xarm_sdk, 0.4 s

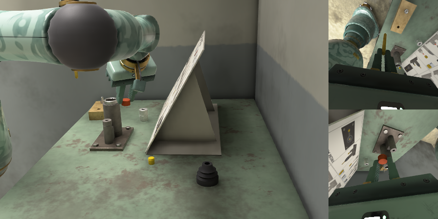R 412 -221 152, 8 56 -82, -99 15 0, 22. L 421 126 244, -15 -21 -97, 83 -55 0, 9. Base. Camera -6 -985 400, 55 78 -31, 81 -59 -5
right.set_servo_cartesian([412.2, -221.2, 152.3, 179.9, 34.6, -98.5])
right.set_gripper_position(170)
left.set_servo_cartesian([420.6, 126.4, 244.2, -179.7, 15.0, 56.6])
left.set_gripper_position(70)
base.move(0.0, 0.0, 0.0)

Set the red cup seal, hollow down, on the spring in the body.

right.set_servo_cartesian([426.0, -148.4, 156.8, 179.5, 34.8, -84.3])
right.set_gripper_position(144)
left.set_servo_cartesian([420.7, 126.4, 244.3, -179.7, 15.1, 56.6])
left.set_gripper_position(1)
base.move(-0.1, 0.1, 0.0)
